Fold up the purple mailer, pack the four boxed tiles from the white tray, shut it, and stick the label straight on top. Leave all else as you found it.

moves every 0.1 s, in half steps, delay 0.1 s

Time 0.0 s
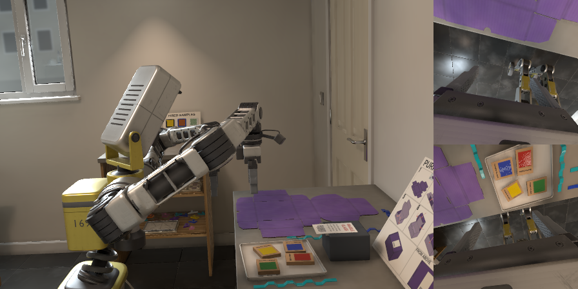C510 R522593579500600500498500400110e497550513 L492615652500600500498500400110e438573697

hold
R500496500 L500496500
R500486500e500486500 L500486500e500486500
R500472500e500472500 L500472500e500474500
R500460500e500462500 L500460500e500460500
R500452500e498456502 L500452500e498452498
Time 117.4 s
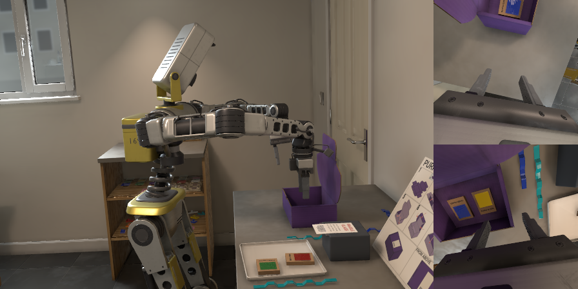C510 R566614616500600500498500400068e505544579 L566607711508596474400509501060e520558785

R469504375e442498429
R469504375500504502500e441504437
R471502375e440502445
R471502373500504500500
R471502375
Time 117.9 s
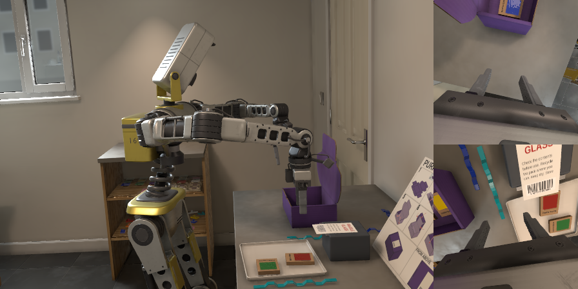C510 R558614586500600500495500400073e493545565 L566607711508596474400509501060e520558785

R470506377498504500500
R473522385
R476538398e478516485
R486550437500502500500
R495550478
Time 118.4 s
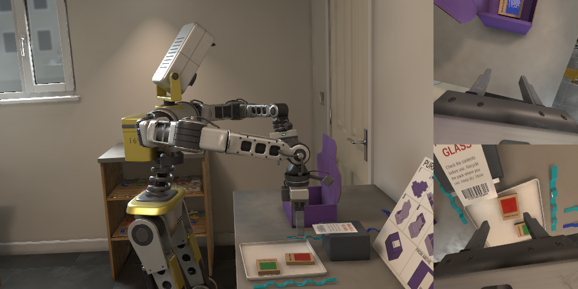C510 R551620556500600500493500400073e481548556 L566607711508596474400509501060e520558785

R500532500
hold
R500500502
hold
hold
R500532500
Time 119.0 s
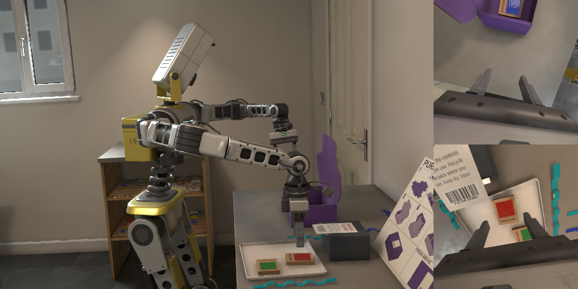C510 R551626555500600500492500400073e482551556 L566607711508596474400509501060e520558785

R500562502
R500566502
R502548500500498500500
R500530500
R500516500500500500500
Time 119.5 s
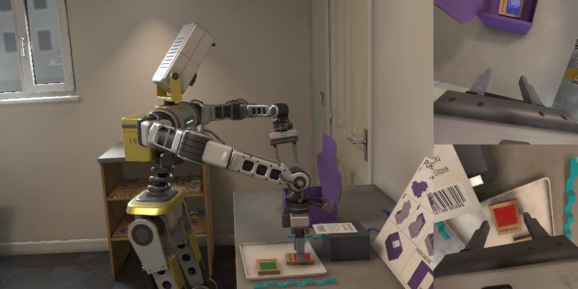C510 R551639555500600500493500400073e484558558 L566607711508596474400509501060e520558785

R500506500
hold
hold
R500500500500500500481
hold
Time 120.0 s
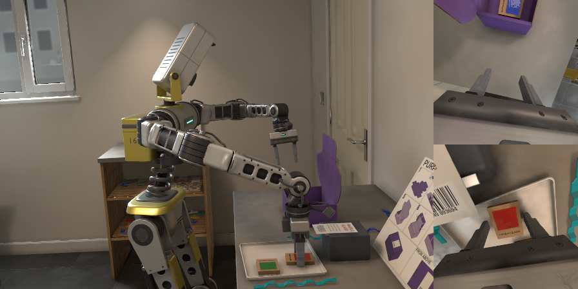C510 R551640555500600500493500400068e484558558 L566607711508596474400509501060e520558785

hold
hold
R500500500500500500496
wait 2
R500478500
R500452500e491472493
R500416502e487456492 Le500500500
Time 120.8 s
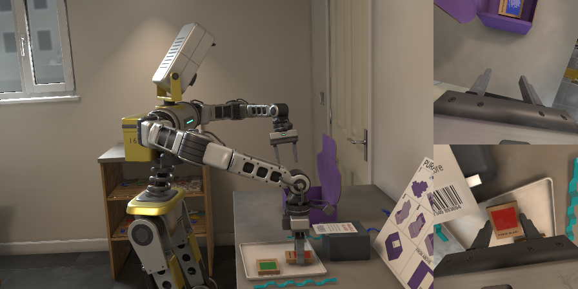C510 R551637555500600500493500400057e484558558 L566607711508596474400509501060e520558785

R501394510500498500500e487450492
R510404543
R517432580500496500500
R524466608
R526488618500498502500
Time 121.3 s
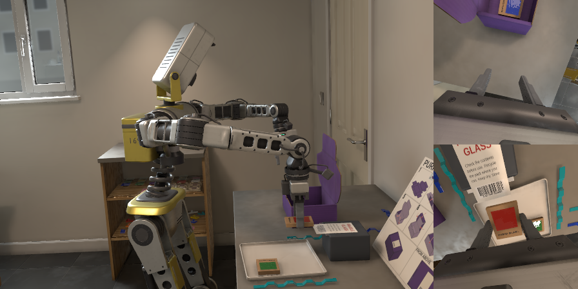C510 R554615570501600499495499400057e484546559 L566607711508596474400509501060e520558785

R526498624500498502500e551492538
R525500624502496500500e554486543
R525498624
R526498622500498500500
R526498622500498500500
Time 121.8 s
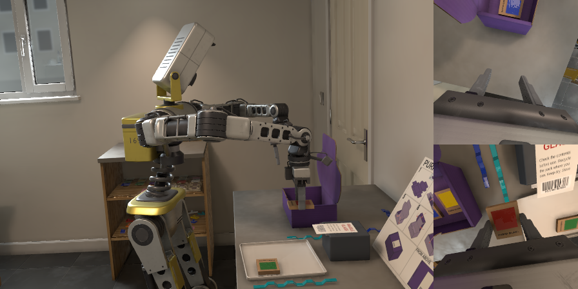C510 R561614603500600499497499400057e499544571 L566607711508596474400509501060e520557785

R526500622e556500569
R526498624502496500500e552500576
R526498624e552502586
R526500622500498498500e546504591
R528502621500498498500e541508599
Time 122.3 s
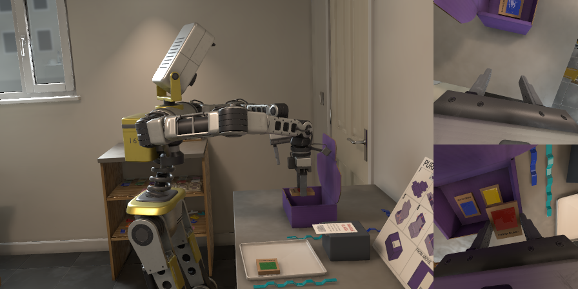C510 R568614637500600499500499400057e513545593 L566607711508596474400509501060e520558785

R532504621
R531512613
R520524576
R511532537
R505522509
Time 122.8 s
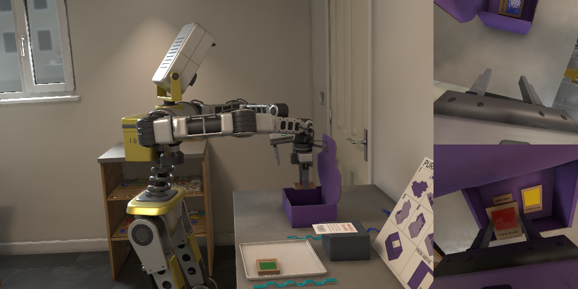C510 R574618660500600500500500400057e519550615 L566607712508596474400509501060e520558785

hold
hold
R500500498
hold
hold
R500500498
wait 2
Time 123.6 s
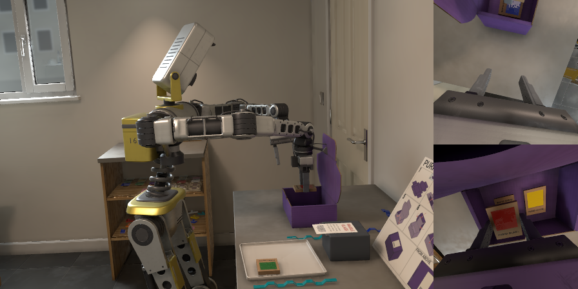C510 R574620660500600500500500400057e519552616 L566607711508596474400509501060e520558785

hold
R500532500
R500562498
R500572498
R500562500e498528512
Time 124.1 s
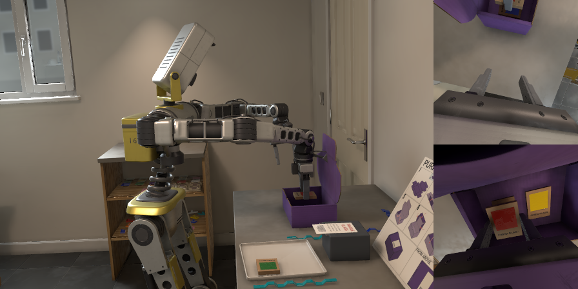C510 R574629660500600500500500400057e519556617 L566607711508596474400509501060e520558785

R500546502
R500530500
R500514500
R500504500500500500511
R500500500
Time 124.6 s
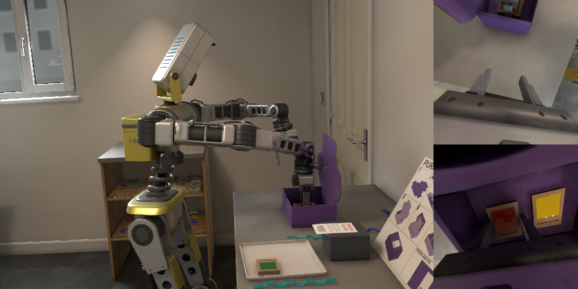C510 R574638660500600500500500400057e519562620 L566607711508596474400509501060e520557785

hold
hold
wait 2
R500448500
R497400496500498500500
R485388476500488500500
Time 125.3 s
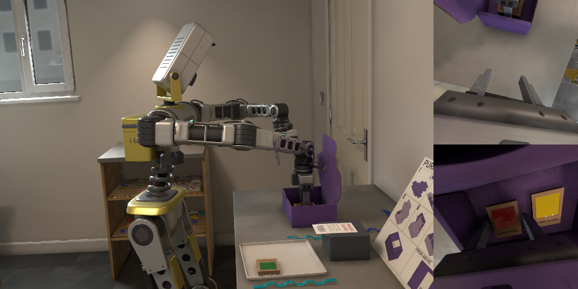C510 R574634660500600500500500400068e519559618 L566607711508596474400509501060e520557785

R467408452500476500500e487432421
R457442421500466500500e479448402
R452476397500458502500e467470391
R452496385500456502500e457488389
R454502383500454502500e448494394
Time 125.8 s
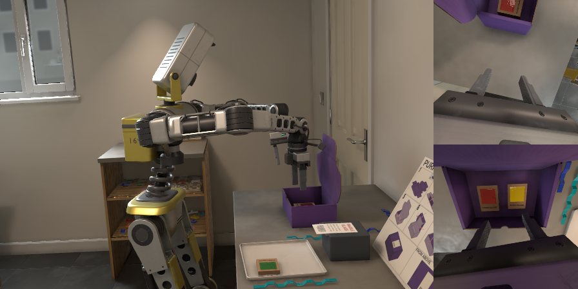C510 R566614645501600500524500403068e514545596 L566607711508596473400509501060e520557785

R454502385500454502500e443494405
R454502385498454500500
R454504385498456500500
R454504385500456502500
R456502385500456502500
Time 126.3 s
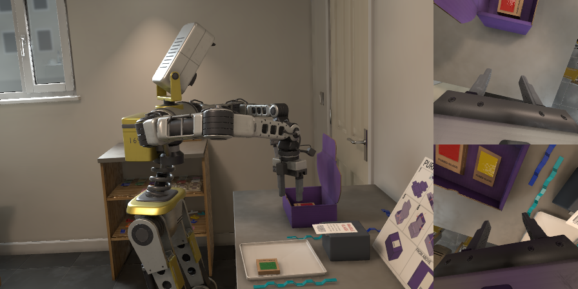C510 R553614610501600500565499424068e494544566 L566607711508596474400509501060e520557785

R457502387500454500505e422502442
R457502387498454500500e421498450
R457500387498454500500
R456502385500454502500
R456502385500454502500
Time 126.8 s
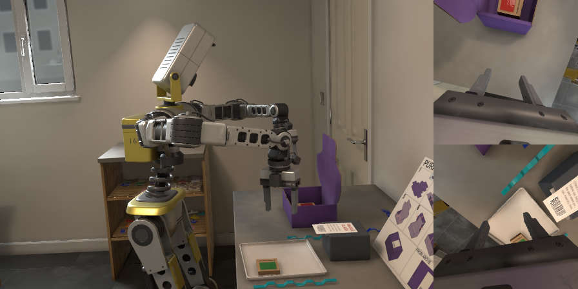C510 R541615579501600500591499458073e473546553 L566607711508596474400509501060e520558785

R456502385498454500500
R457506389498456500500e437506482
R460522396500462500500e452506488
R466540412500470500500
R479550448498482500500
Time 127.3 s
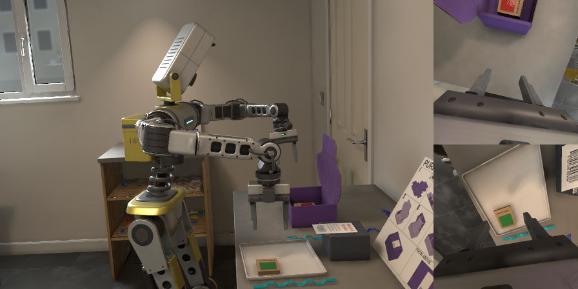C510 R531617552500600501600500492073e460548548 L566607711508596474400509501060e520558785

R494548483
R502528500
R502508502500500500500
R500500500
hold
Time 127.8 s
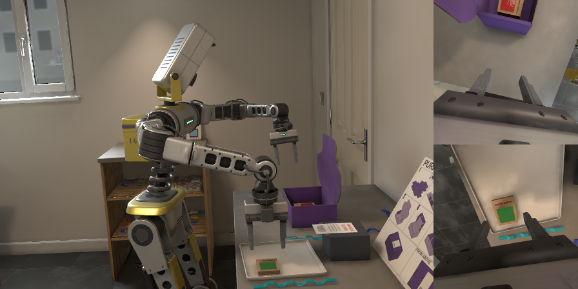C510 R528626546500600500600500500073e459551548 L566607711508596474400509501060e520558785

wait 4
R500500502
hold
hold
hold
R500532500
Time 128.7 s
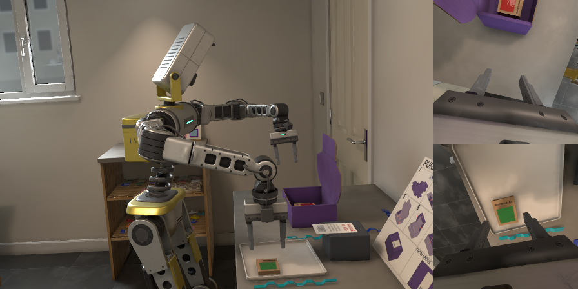C510 R528626546500600500600500500073e459551548 L566607711508596474400509501060e520558785

R498562498
R498564498
R500548500
R500530502
R500516500
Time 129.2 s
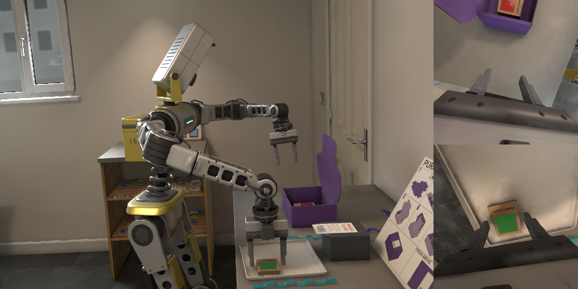C510 R528639546500600500600500500073e462555549 L566607711508596474400509501060e520558785

hold
R500502500
R500500500500500500481
hold
hold
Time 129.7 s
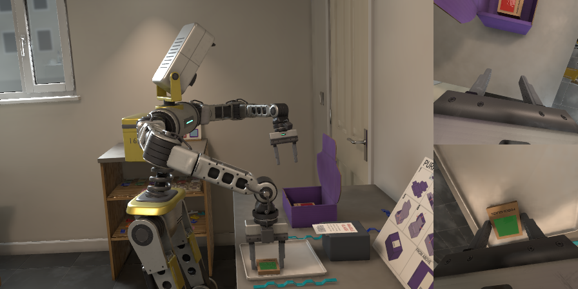C510 R528640546500600500600500500057e462556549 L566607711508596474400509501060e520558785

hold
hold
R500500500500500500496
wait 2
R500478500
R500452500500504500500
R502418502500522500500e481472496 Le500502500
R505396509500544500500e486466498
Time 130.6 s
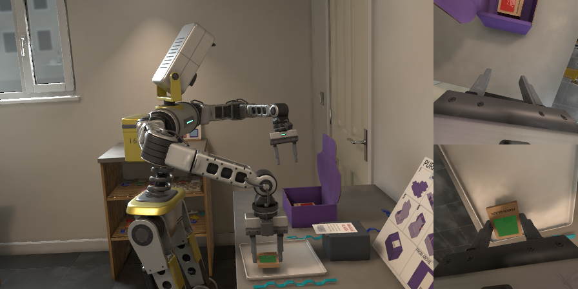C510 R528633546500600500600500497057e461554548 L566607711508596474400509501060e520558785

R521404538500554500500
R537432566500556500500
R552464590500554502500
R558488601500556502500
R559500607500556500500e578488528
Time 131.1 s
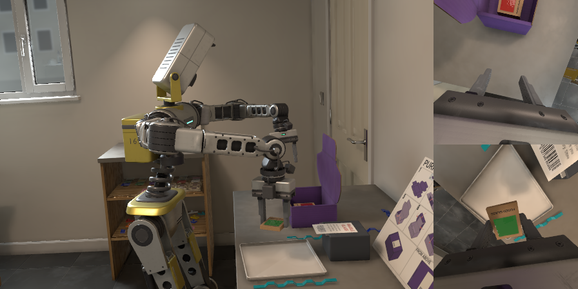C510 R537615561500600500586500450057e465548550 L566607711508596474400509501060e520558785

R561498607500556498500e577484534
R561498607502556498500
R560498605502556500500
R560498605500556500500
R560500605500556500500e579494564
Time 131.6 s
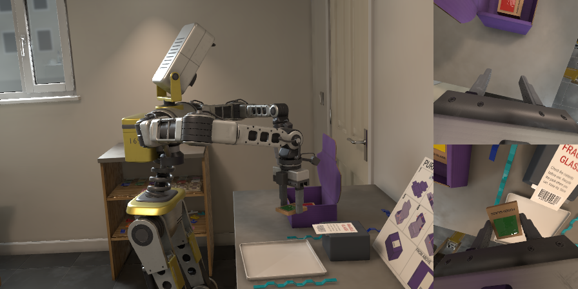C510 R553614590500600500550500413057e486545560 L566607711508596474400509501060e520558785

R560498605500556498500e574492571
R558498605500554498500e571500577
R555500608500544500500e566506584
R549502611502534500500e560506589
R541506614500518498500
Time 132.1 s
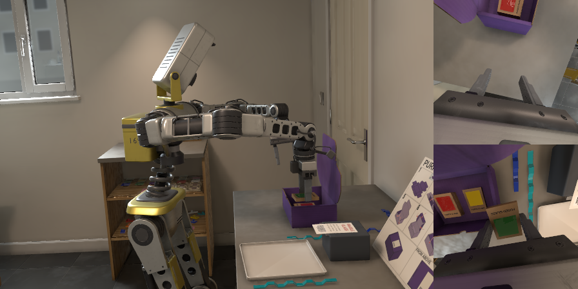C510 R570614622499600500503500400057e509545585 L566607711508596474400509501060e520558785

R533512609500506498500
R520524574
R510532533
R503522506
R500508500
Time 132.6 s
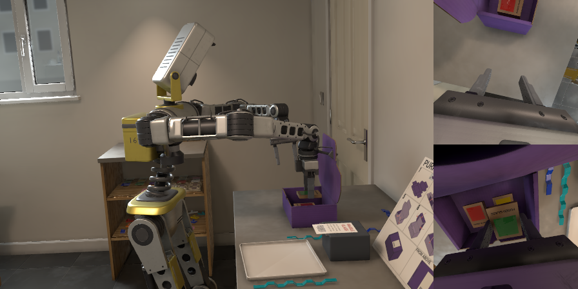C510 R574620638500600499500499400057e516550599 L566607711508596474400509501060e520558785

hold
hold
R500530500
R500560500
R500572502e504536514
R500564502e502530512
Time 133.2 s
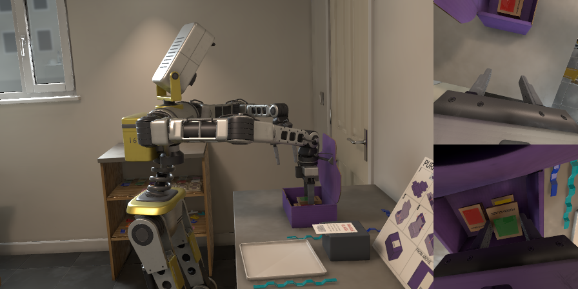C510 R574627638500600500501500400057e516554600 L566607711508596474400509501060e520558785

R500546500e504524512
R500528498
R500512500
R498506500500500500511
R500500500
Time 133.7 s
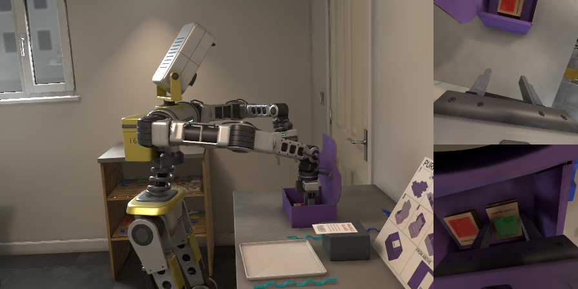C510 R574638638500600500501500400057e516560602 L566607711508596474400509501060e520558785

hold
hold
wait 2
R500446500
R500396500500498500500
R493388491499486496500e492432469
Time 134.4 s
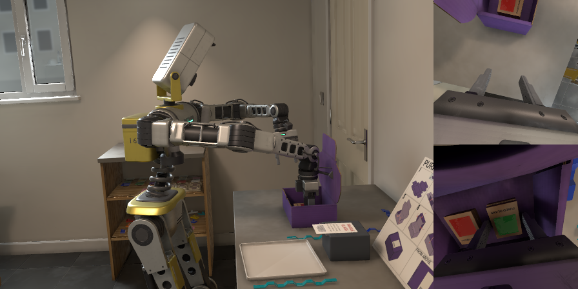C510 R575630639500600500501500400068e516554600 L566607711508596474400509501060e520558785

R483412482499470494500e482442456
R478434473497454490500e475450447
R478448469496444488500
R483458466496438486500
R493458463498438486500
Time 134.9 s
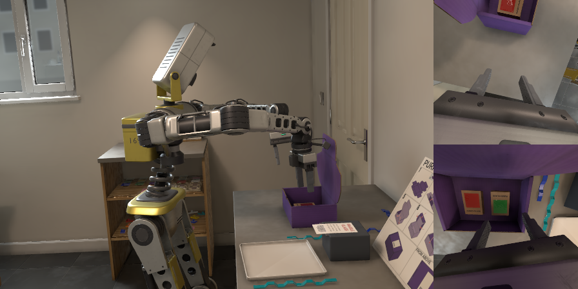C510 R570610632509600499537496407068e509542586 L566607711508596474400509501060e520558785

R502460457496438486500
R510462454496438486500
R514466456496438486500e471490464
R516466455496438486500 L503494496502500498500
R516464455496438486500 L518466467505494489500
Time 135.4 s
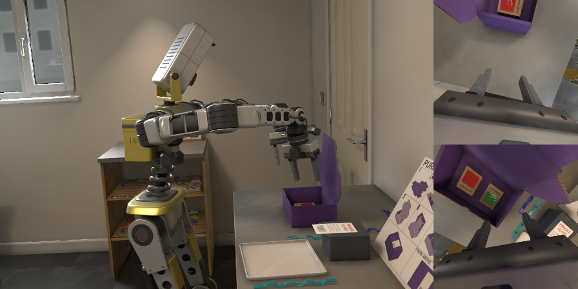C510 R571601622520598504578487438068e503540576 L566607711508596474400509501060e520558785

R518464455496438486500 L534436435508486481500e550474451
R522468455496438486500 L544422418507482477500
R529470462496440486492e490502489 L552424420507484477500
R560474478497458490500 L576450435506488485500
R588482496499478494500 L594478451503494494500
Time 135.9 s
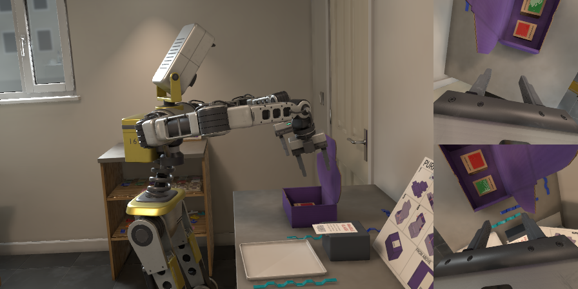C510 R578590610528595516596473494060e499540572 L577590694528594482404527491060e534550767

R586494507500490498500 L583498471
R562498510 L556502484
R529498508 L526502495
hold
L500500500500500498500
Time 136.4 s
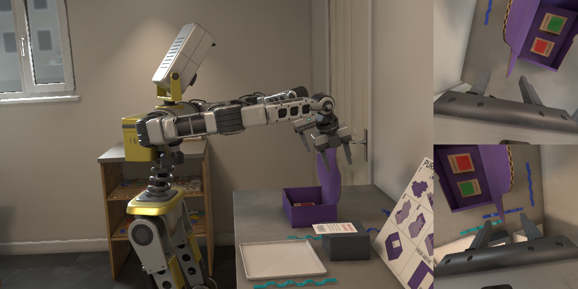C510 R594589611528594518596472501060e509542585 L593589688529594483404527489060e539550757

L500500500
R500504500500500502500 L500506500500500502500
R495528505500502514500 L496530497500500514500
R491554509499502526460 L490554489499500526460
R491552509500502530500 L490554489500500528500
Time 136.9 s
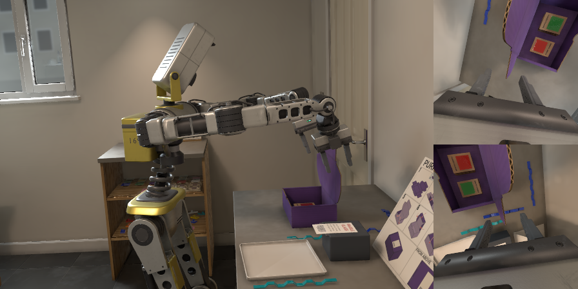C510 R594591611524595518597475500060e510544587 L592591688526595483404524489060e539551756

R493536507499500524460 L493536491499500524460
R493516505500500514478 L495516495500500514476
R496506501 L498506498
R500504500
hold
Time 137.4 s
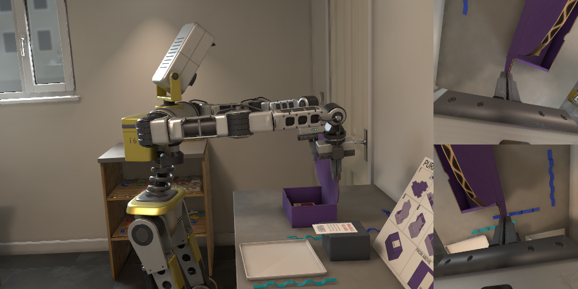C510 R592599613507598517600493499002e516548600 L591599686509598483401507489002e541555751

hold
R500504500500504500500 L500504500500496500500
R494504501502520500500 L494504499500480500500
R488506502502538500500e476492443 L490504497498464500500
R484506504504546499500e476486443 L485504496498456500500
R482506504504548499500 L485504494498454500500
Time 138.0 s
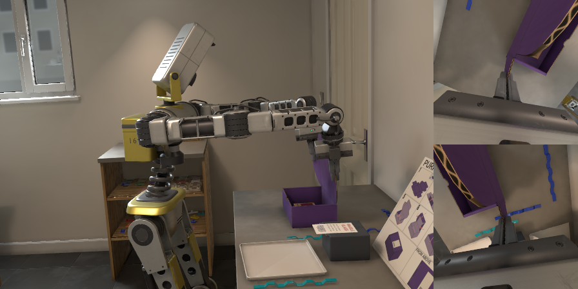C510 R590599613510598517599493485002e514547594 L589599686511598483403507476002e541555753

R483506506504550499500 L487504494498452500500
R485506508504550501500 L487504492496452501500e500492502
R485506510504550501500 L489504491498452500500
R485506512504550501500 L489504489498454502500
R485506512504550501500 L489504489496454503500
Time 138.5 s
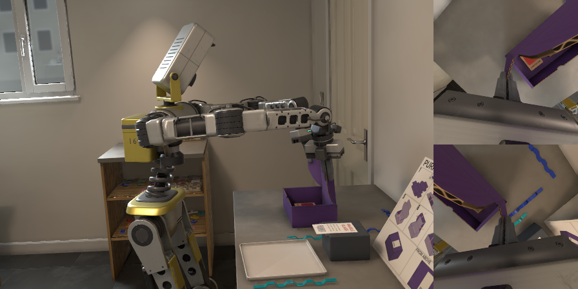C510 R586599615518597514579494440002e508544583 L585600683519597487425506435002e540554753

R488506514504548501500e493484491 L490504487498454502500
R488506516502548502500 L492504487498454500500
R490506515504548501500 L492504487498454500500
R490506517504548501500 L494504485496454503500
R492506517502550502500 L496504484496454503500
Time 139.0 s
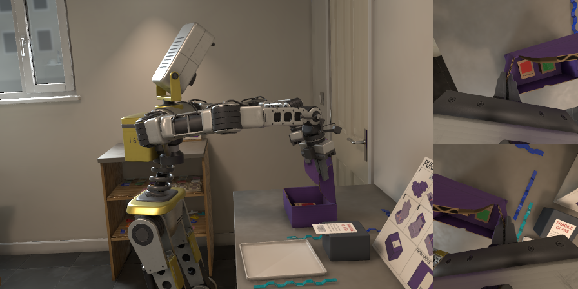C510 R583600618523597509549496413002e506541581 L583600680523597492454504411002e541554750

R494506519502550502500 L496504486498454502500
R494506519504548501500e506486515 L498504486498454500500
R496506519504548501500 L498504486496454503500
R496508519504544499500 L498506486496456499500
R487516512502528486500 L489514493498472484500
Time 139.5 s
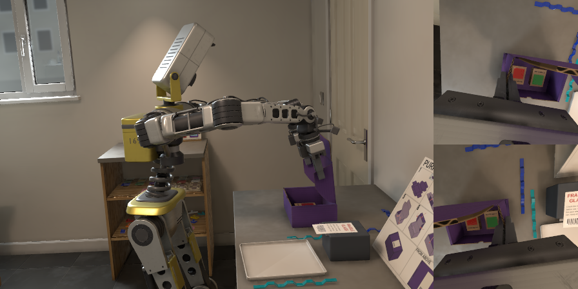C510 R582600622525597501506499400002e507538584 L581600676525597499495501400002e543554744

R474524503500510470500 L478524499500490468500
R467530498499500462500e480498468 L470528502501500462500e495508523
R469532498499498462500e466502454 L472530502501502462500e496508515
R473534497499498462500 L476532501501502462500
R473536497501498462500 L476532501501502462500
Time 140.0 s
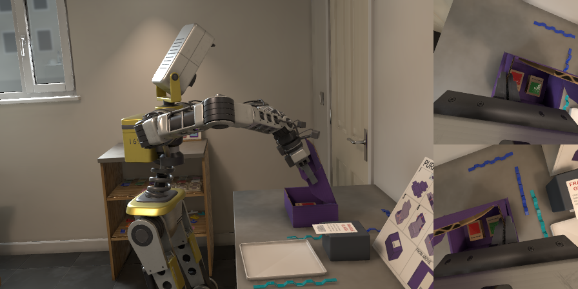C510 R575605624555584498495501400002e499537573 L575606675555584501506498400002e542558746

R474538499501498462500 L476534501503500461500
R478540499501500464500 L480534501503500461500
R480540499501500462500 L484534500501500462500
R482540498499500462500 L486534502501500462500e500532470
R486542500499500462500e491572493 L488534502501500460500
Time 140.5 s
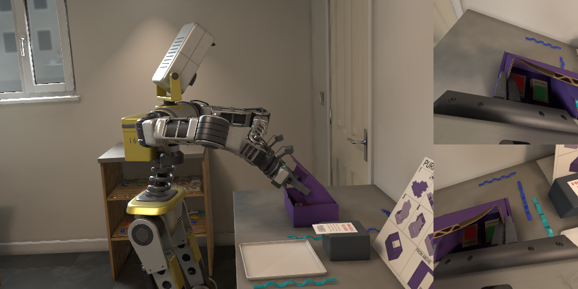C510 R570614624583556499497502400002e494555566 L570615675582557501504497400002e542566741

R490538499499500464500 L492532501501500462500
R492526499501500480500 L496520499501500476500
R496512499501500496500
R498506498500500502500
hold
